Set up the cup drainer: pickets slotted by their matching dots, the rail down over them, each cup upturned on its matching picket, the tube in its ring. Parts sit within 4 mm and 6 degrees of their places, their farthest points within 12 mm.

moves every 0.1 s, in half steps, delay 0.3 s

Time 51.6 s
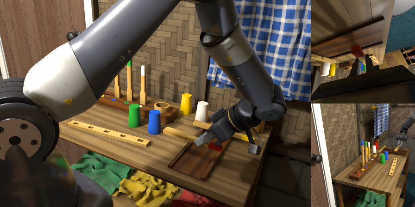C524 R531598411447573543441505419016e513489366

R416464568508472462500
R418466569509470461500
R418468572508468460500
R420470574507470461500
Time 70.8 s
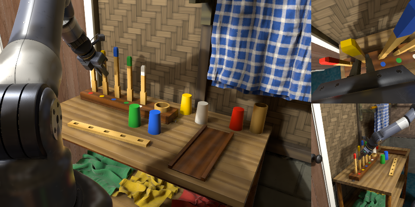C524 R448585520533577555587499450016e437498415

R501498498500500500500
hold
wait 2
R501498498500500500514
hold
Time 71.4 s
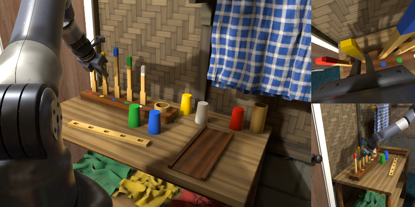C524 R448586520533577554587499450016e437499416

hold
hold
hold
hold
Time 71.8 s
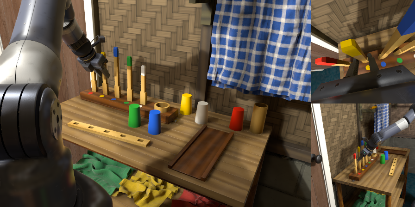C524 R448586521533577554587498450030e437499416

R496494489
R492490478502500501516
R483482462500500503500
R478478445497502503500
R487478426498510506500
R504484409497520513500
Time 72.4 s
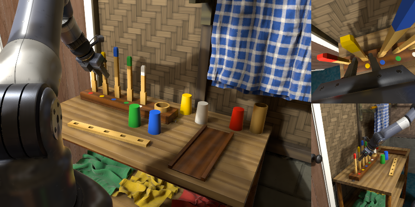C524 R447585517532577554587499450040e437497414

R525490393492532525500
R543498387490544533500
R557506386488552537500
R562512390486554541500
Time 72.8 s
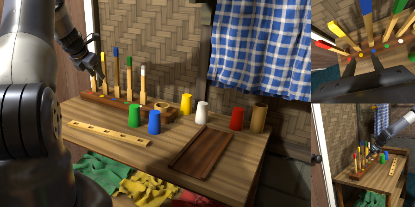C524 R445581500531581549581504441046e436485406

R565516395486556541500
R568520398486556541500
R571522400486556541500
R573524404486556541500
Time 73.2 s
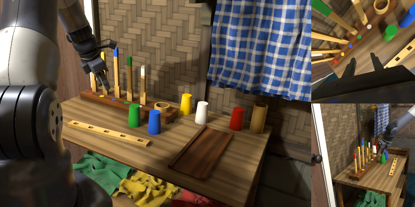C524 R457583476522592532549517415046e444475395

R573526410488554539500
R573530413488552539500
R568532419489550535500
R565536426490544531500
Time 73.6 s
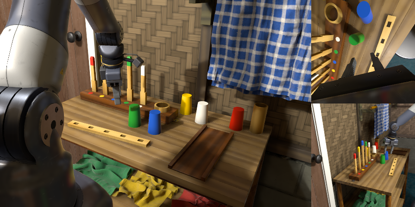C524 R472588455503599517504517402046e456470388

R557536438491532524500
R549538448494522516500
R538540461498512509500
R529540472
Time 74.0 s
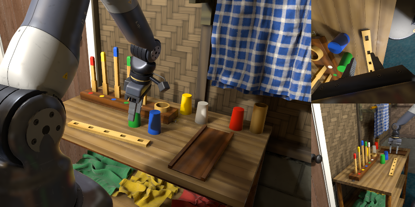C524 R486596438482598512466506406046e470471385

R516532484500502500500
R506522492
R503510497498500499500
hold
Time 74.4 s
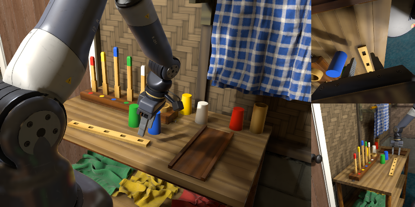C524 R494604431477597512459502409046e480476387

hold
hold
hold
hold
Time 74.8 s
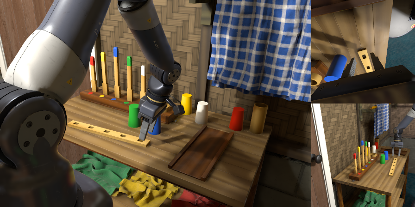C524 R494607430478597512458501409046e482478388

R500500500
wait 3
R498510499
R498520499
R498526499502500501500
R500528497
R500524497
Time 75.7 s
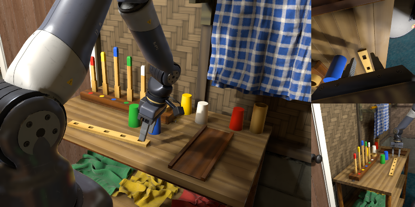C524 R494608430478597511458501409046e482478389

R501516498
R500508500
hold
hold
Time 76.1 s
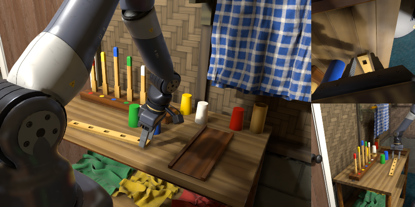C524 R494614430477597512458501409046e484482392

R500498497500500500473
hold
hold
hold
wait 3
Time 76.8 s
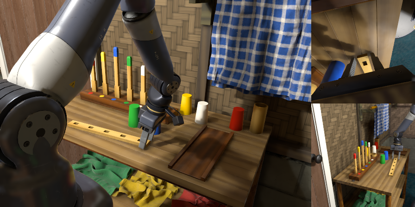C524 R494615430477597512458501409046e485483392

hold
hold
hold
R500488500
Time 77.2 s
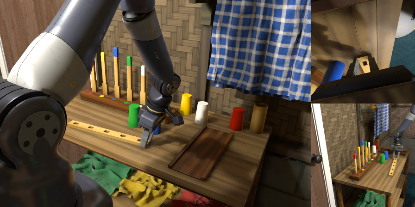C524 R494615430477597512458501409029e485483392

R500476500
R500456500
R500438503
R500420516
R500410528
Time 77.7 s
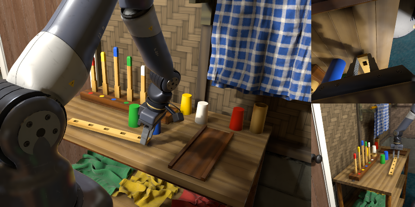C524 R494611430477597512458501409029e484481391

R499404541
R500400555500502500500
R499402567500504500500
R499404572502506501500
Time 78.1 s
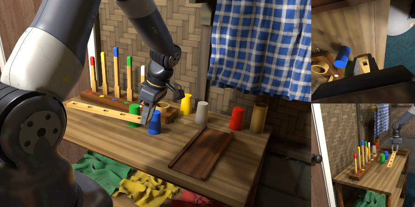C524 R494594435478597512458502409029e478473384

R500408578502506501500
R500412584502506501500
R499420585502506501500
R499426585500506500500
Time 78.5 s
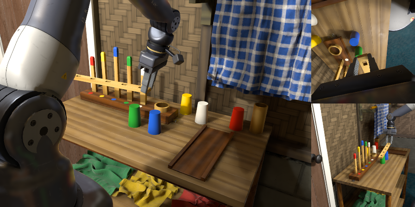C524 R494572450478597513455502411029e472470382

R500438584500506500500
R500446581502504501500
R499460572502504501500
R498470564
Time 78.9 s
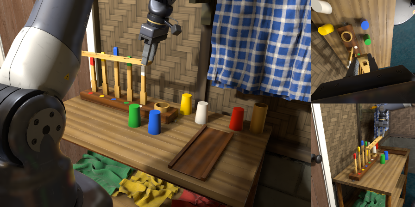C524 R495555470479597513451501413029e471473388

R499484554
R501496545
R500502531
R500504518
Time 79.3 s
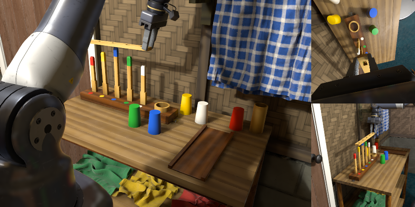C524 R495548485479597514449501414029e473483399

R499500507
R499500502502500501500
hold
hold
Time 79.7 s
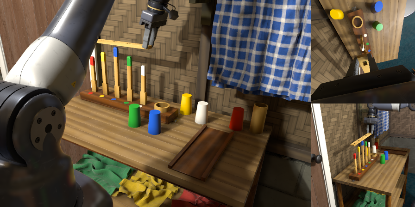C524 R495549492479597514449501414029e474491406

hold
hold
R503496497
hold
R501498496
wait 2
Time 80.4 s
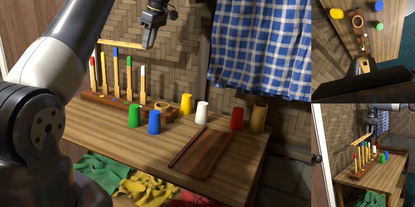C524 R495549492479597514449501414029e474491406

hold
R501502498502502501500
R500508500
R500514497500500503500
R500518497
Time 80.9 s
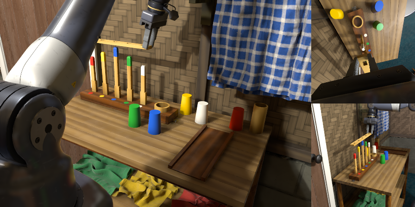C524 R495549492479597514449501414029e474491406

R501524498
R500530497
R500534497
R500534497
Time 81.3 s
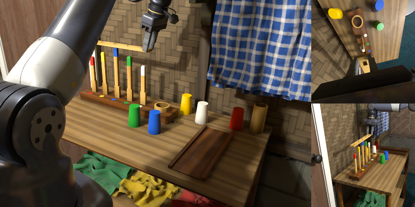C524 R495552492478596514449501414029e475491406

R500534497
R500534497
R501534498
R500536497
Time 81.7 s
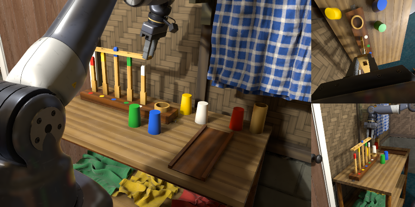C524 R495559492478596514449501414029e475492407

R500542497
R500550497
R500558497
R500562497
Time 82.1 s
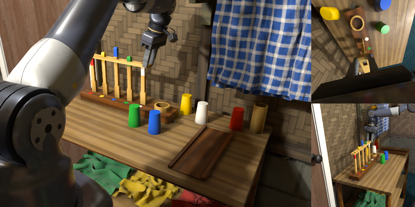C524 R495568492478596514449501414029e475494408

R500560497
R500558497
R501544498
R500530497
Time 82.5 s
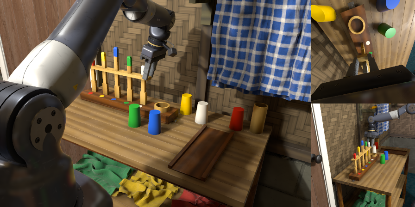C524 R495580492478596514449501414029e476497410

R500518497
R500514497
R500508497
hold
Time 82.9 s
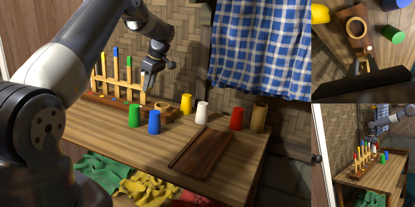C524 R495591492478596514449501414029e477501412

hold
R500502497500500500517
hold
hold
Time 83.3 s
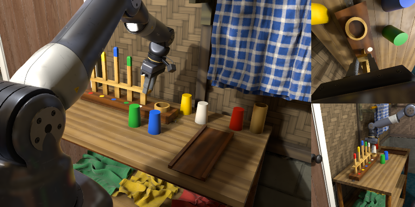C524 R495593492478596515449501414029e477502412

hold
hold
hold
R507494495
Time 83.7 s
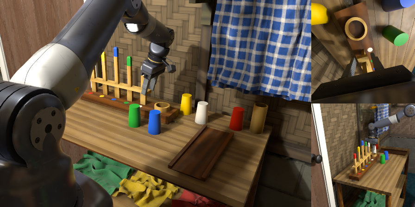C524 R495593492478596515449501414046e477502412

R515488492500500500513
R528480482
R543474474500500497500
R564476468493498486500
R581482466485498474500
R599490463477496459500
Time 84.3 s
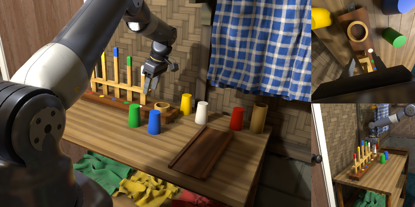C524 R498591490478596514449501414058e479501411

R612496461471496447500
R612500463470496443500
R605502468470494446500
R593504471473496454500
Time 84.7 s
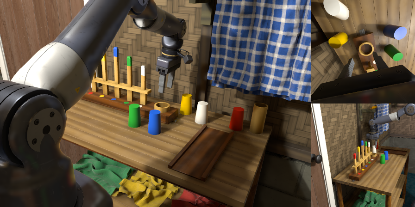C524 R515587483496600504451501413059e482501409

R579508475480496462500
R562514479488498474500
R546520486493498486500
R528520492
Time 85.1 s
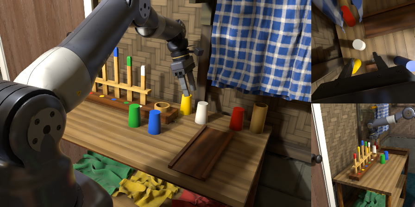C524 R538588476533593483454500411059e483508413

R511516496
R503508497
hold
hold
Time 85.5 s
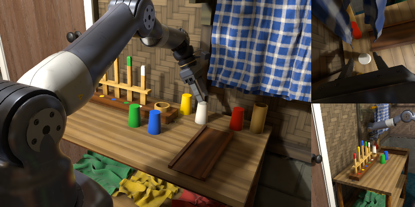C524 R548592473544587478456499410059e485514415

hold
hold
hold
R498498499
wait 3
R500512497
